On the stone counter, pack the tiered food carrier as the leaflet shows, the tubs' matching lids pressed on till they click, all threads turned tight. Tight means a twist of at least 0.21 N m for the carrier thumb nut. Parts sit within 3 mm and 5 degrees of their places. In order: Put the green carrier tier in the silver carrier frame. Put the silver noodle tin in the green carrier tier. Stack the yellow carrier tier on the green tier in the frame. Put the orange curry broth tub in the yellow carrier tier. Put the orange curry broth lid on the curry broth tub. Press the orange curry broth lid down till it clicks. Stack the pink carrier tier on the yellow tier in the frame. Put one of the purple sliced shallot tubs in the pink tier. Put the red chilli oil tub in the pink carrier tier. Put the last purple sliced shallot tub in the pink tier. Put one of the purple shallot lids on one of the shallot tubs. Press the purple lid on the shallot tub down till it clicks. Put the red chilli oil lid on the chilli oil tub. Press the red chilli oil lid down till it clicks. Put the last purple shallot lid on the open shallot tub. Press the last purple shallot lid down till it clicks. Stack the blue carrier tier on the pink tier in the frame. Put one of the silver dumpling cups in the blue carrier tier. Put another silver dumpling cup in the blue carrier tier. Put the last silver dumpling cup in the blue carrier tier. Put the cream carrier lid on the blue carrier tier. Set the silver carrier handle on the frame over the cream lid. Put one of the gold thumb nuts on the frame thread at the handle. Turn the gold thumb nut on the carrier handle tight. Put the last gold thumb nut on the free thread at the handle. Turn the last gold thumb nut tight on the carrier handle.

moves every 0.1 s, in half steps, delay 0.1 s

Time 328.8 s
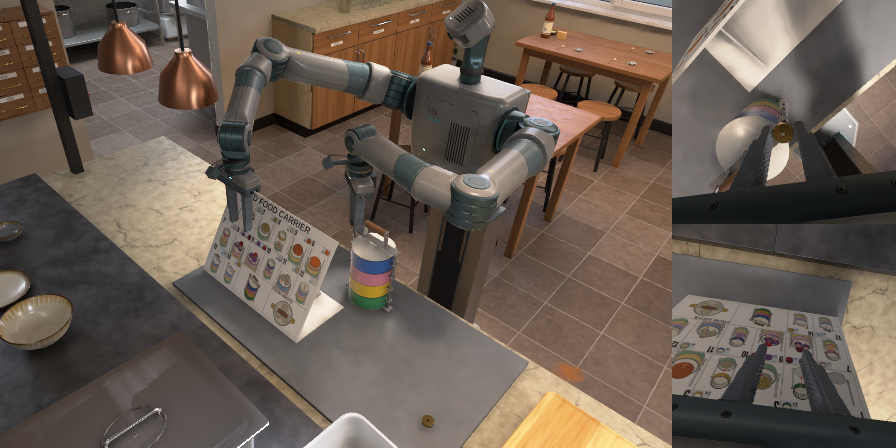C536 R445718538500600500428500569049e460628620 L524719542500600500470500595033e581652479

L504498501500354500500
L504498501500354502500
L504498499500360502500
L504498501500388500500
L502498500500424500500
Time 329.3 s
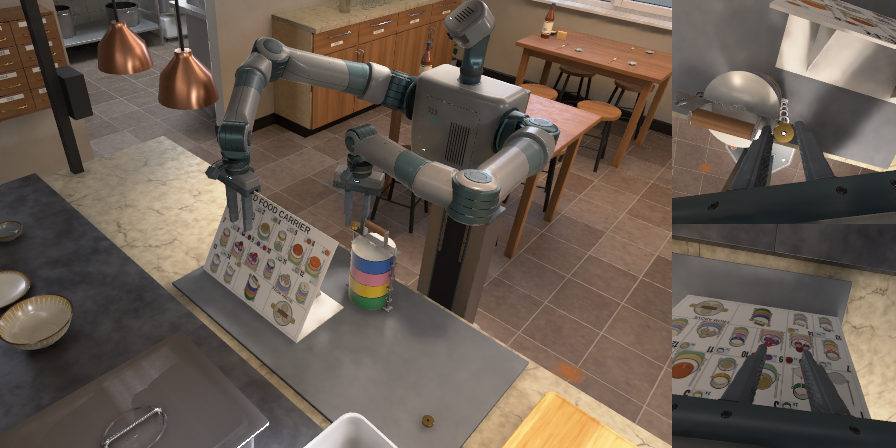C536 R445718538500600500428500569049e460628620 L524719542500600500403500523033e581650479

L502498500500460500500
hold
hold
L504500501500500500488
hold
